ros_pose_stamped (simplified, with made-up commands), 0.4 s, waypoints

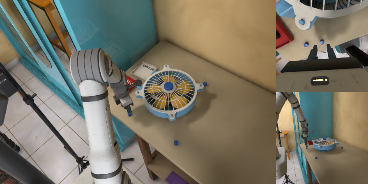R 392 317 65, 1 0 -100, -34 -94 0, 33. Camera 20 -334 1095, 36 51 -78, 68 -72 -16
pose: {position: {x: 0.3922, y: 0.3172, z: 0.0652}, orientation: {x: -0.985, y: 0.174, z: -0.002, w: 0.000}}
gripper: {position: 0.0327}

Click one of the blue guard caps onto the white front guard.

pose: {position: {x: 0.3931, y: 0.3172, z: 0.0155}, orientation: {x: -0.985, y: 0.175, z: -0.002, w: 0.002}}
